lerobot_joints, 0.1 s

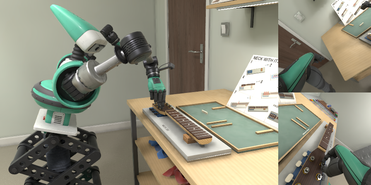R joints 144 31 -121 112 104 -106 162, 471 -172 67, 1 0 -100, -6 -100 0, 2, tips 10 34 124, 17 58 125, 7 45 63, -10 43 56, -22 42 51. L joints 112 76 -47 136 92 -104 58, 403 231 224, 0 0 -100, -100 0 0, 96, tips 15 12 123, 21 -106 124, 4 -106 125, -13 -107 122, -28 -104 102. Torso joints 115. Base. Camera 88 -1277 432, 24 94 -25, 97 -26 -5
{"right_j1.pos": 144.4, "right_j2.pos": 30.7, "right_j3.pos": -120.8, "right_j4.pos": 112.0, "right_j5.pos": 104.4, "right_j6.pos": -105.8, "right_j7.pos": 162.1, "right_grip.pos": 2, "right_thumb_x.pos": 10.4, "right_thumb_y.pos": 34.3, "right_thumb_z.pos": 124.4, "right_index_x.pos": 16.5, "right_index_y.pos": 57.7, "right_index_z.pos": 124.7, "right_middle_x.pos": 6.7, "right_middle_y.pos": 45.0, "right_middle_z.pos": 62.7, "right_ring_x.pos": -10.2, "right_ring_y.pos": 42.7, "right_ring_z.pos": 55.7, "right_little_x.pos": -21.9, "right_little_y.pos": 41.9, "right_little_z.pos": 50.9, "left_j1.pos": 111.8, "left_j2.pos": 75.6, "left_j3.pos": -46.5, "left_j4.pos": 136.1, "left_j5.pos": 92.5, "left_j6.pos": -103.5, "left_j7.pos": 57.8, "left_grip.pos": 100, "left_thumb_x.pos": 15.1, "left_thumb_y.pos": 12.0, "left_thumb_z.pos": 123.1, "left_index_x.pos": 21.1, "left_index_y.pos": -105.7, "left_index_z.pos": 124.2, "left_middle_x.pos": 4.0, "left_middle_y.pos": -106.2, "left_middle_z.pos": 125.3, "left_ring_x.pos": -12.5, "left_ring_y.pos": -106.9, "left_ring_z.pos": 121.5, "left_little_x.pos": -28.1, "left_little_y.pos": -104.4, "left_little_z.pos": 102.2, "t1.pos": 114.6, "forward.pos": 0.0, "left.pos": 0.0, "turn_left.pos": 0.0}

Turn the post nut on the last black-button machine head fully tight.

{"right_j1.pos": 144.7, "right_j2.pos": 30.3, "right_j3.pos": -121.3, "right_j4.pos": 110.8, "right_j5.pos": 105.8, "right_j6.pos": -106.2, "right_j7.pos": 162.5, "right_grip.pos": 0, "right_thumb_x.pos": 22.4, "right_thumb_y.pos": 51.3, "right_thumb_z.pos": 119.4, "right_index_x.pos": 17.6, "right_index_y.pos": 46.3, "right_index_z.pos": 120.7, "right_middle_x.pos": 6.7, "right_middle_y.pos": 45.0, "right_middle_z.pos": 62.6, "right_ring_x.pos": -10.6, "right_ring_y.pos": 42.2, "right_ring_z.pos": 56.1, "right_little_x.pos": -21.3, "right_little_y.pos": 41.2, "right_little_z.pos": 51.1, "left_j1.pos": 112.1, "left_j2.pos": 75.3, "left_j3.pos": -46.5, "left_j4.pos": 136.0, "left_j5.pos": 92.5, "left_j6.pos": -103.8, "left_j7.pos": 57.9, "left_grip.pos": 100, "left_thumb_x.pos": 15.1, "left_thumb_y.pos": 12.0, "left_thumb_z.pos": 123.1, "left_index_x.pos": 21.1, "left_index_y.pos": -105.7, "left_index_z.pos": 124.2, "left_middle_x.pos": 4.0, "left_middle_y.pos": -106.2, "left_middle_z.pos": 125.3, "left_ring_x.pos": -12.5, "left_ring_y.pos": -106.9, "left_ring_z.pos": 121.5, "left_little_x.pos": -28.1, "left_little_y.pos": -104.4, "left_little_z.pos": 102.2, "t1.pos": 113.7, "forward.pos": 0.1, "left.pos": -0.1, "turn_left.pos": 0.0}
